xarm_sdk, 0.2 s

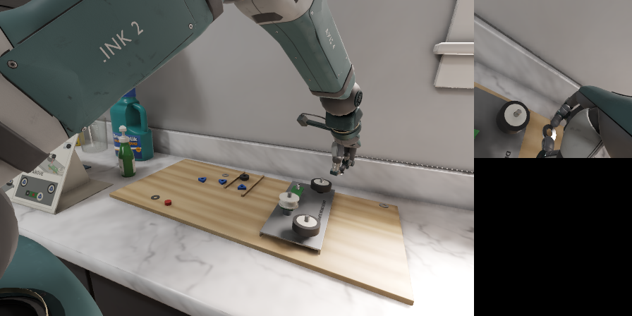R 746 -93 106, 0 0 -100, 99 -15 0, 11, tips 17 26 107, 18 60 108, 6 45 64. Base. Camera 83 -232 362, 76 55 -34, 59 -80 3
arm.set_servo_cartesian([746.1, -92.7, 105.8, -179.9, 0.2, 81.3])
arm.set_gripper_position(100)
arm.move_thumb(17.1, 26.1, 106.9)
arm.move_index(18.0, 59.8, 108.4)
arm.move_middle(6.1, 45.0, 63.6)
base.move(0.0, 0.0, 0.0)

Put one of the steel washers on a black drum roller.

arm.set_servo_cartesian([763.7, -60.6, 102.4, -179.9, 0.2, 84.1])
arm.set_gripper_position(0)
arm.move_thumb(16.8, 28.2, 105.1)
arm.move_index(19.1, 53.4, 105.2)
arm.move_middle(6.1, 44.9, 63.0)
base.move(0.1, 0.0, 0.0)
